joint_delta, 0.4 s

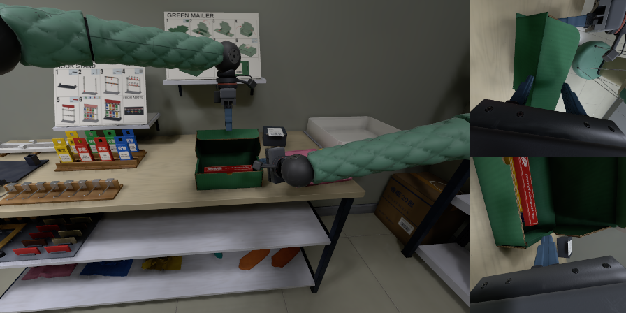R joints 116 52 -125 132 14 -56 11, 753 -164 96, 90 24 -37, 36 10 93, 0. L joints 121 19 -110 87 126 -87 -30, 779 -39 231, -13 0 -99, -99 1 13, 56. Torso joints 452. Base. Head -5 29. Camera 153 -10 458, 87 -7 -49, -8 -100 0

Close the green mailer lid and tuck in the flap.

R486499500497485497506500 L518518465604390620576503 B500500500
